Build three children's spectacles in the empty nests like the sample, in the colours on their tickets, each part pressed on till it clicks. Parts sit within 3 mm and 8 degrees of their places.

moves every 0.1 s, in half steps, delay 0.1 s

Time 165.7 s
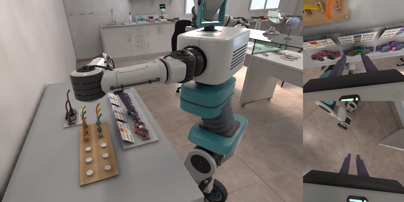C529 R568582562500600500408501540023e638540561 L465617448534593513466499594062e453549365

L488468401496492505500
L481468403495492507500
L475470402495492507500
L467470403495492507500
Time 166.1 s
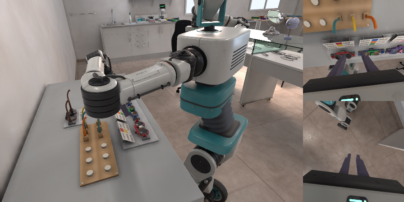C529 R568581562500600500408501540023e638540561 L463609424529595513460499592063e471550343

L463474404495490507500
L459486404494490508500e556516465
L454500404494490508500e552520470
L451514405494490508500e548514475
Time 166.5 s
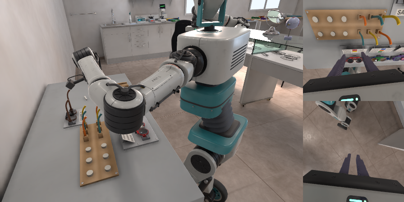C529 R568581562500600500408501540023e638541561 L454604403522597513454499589063e484554334

L449524406492490508500e541510481
L448528408492490508500
L445528411492490509500
L443528410492488509500
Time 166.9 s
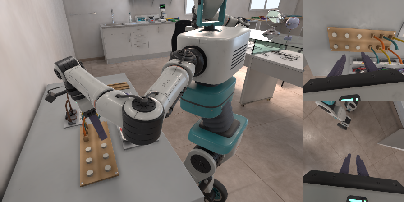C529 R568581562500600500408500540023e638540561 L445608385516598511448499585063e491555331

L442526412493488510500
L442526412493490510500e505500498
L439526415492490509500e495504502
L436528416492490508500e487502505
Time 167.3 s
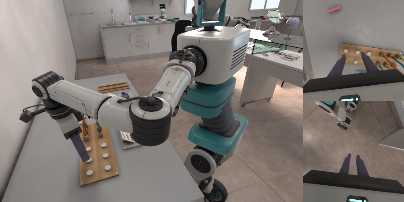C529 R568581562500600500408500540023e638540561 L432614365509599507441500581063e494554330

L435528418492490508500e479498508
L433526417492490509500
L434526420492490508500
L437524429495492507500
